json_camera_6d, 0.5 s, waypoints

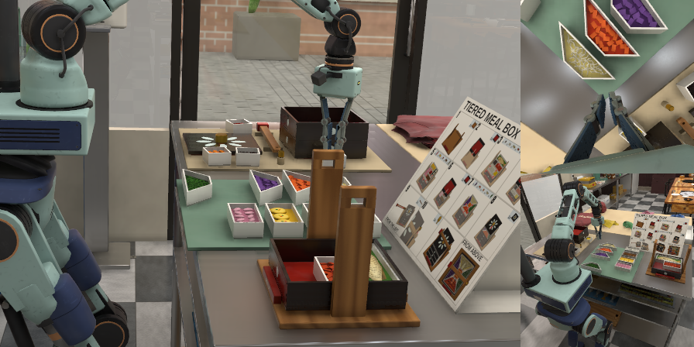R 164 -60 1965, -5 96 27, -93 -15 34, 11. Base. Camera 578, 5 -96 -28
{"arm": {"position": [0.164, -0.060, 1.965], "rotation": [-0.362, 0.236, -0.902, -0.931, -0.145, 0.336], "gripper": 0.011}, "base": [0.000, 0.000, 0.000]}

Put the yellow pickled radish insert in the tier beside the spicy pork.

{"arm": {"position": [0.152, -0.083, 2.104], "rotation": [0.150, 0.288, -0.946, -0.987, -0.004, -0.158], "gripper": 0.011}, "base": [0.000, 0.000, 0.000]}
